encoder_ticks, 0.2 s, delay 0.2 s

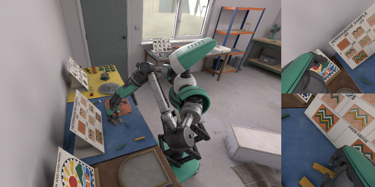R joints 98 22 -114 79 98 -27 15, 569 34 9, -14 15 -98, 74 68 0, 11, tips 18 28 106, 17 65 108, 6 43 74, -10 40 66, -21 39 60. L joints 93 64 -35 112 74 -115 44, 445 319 403, 0 0 -100, -98 -19 0, 96, tips 15 12 123, 21 -106 124, 4 -106 125, -13 -107 122, -28 -104 102. Torso joints 224. Base. Camera 383 881 837, -2 -84 -55, -100 1 3
3167,2303,747,2943,3162,1736,2214,11,18,28,106,17,65,108,6,43,74,-10,40,66,-21,39,60,3110,2780,1652,3322,2890,739,2550,96,15,12,123,21,-106,124,4,-106,125,-13,-107,122,-28,-104,102,224,0,0,2048

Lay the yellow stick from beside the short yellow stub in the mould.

3156,2299,744,2940,3152,1750,2219,11,18,29,106,17,64,108,6,43,74,-10,40,66,-21,39,60,3110,2780,1652,3322,2890,739,2550,96,15,12,123,21,-106,124,4,-106,125,-13,-107,122,-28,-104,102,224,0,0,2048
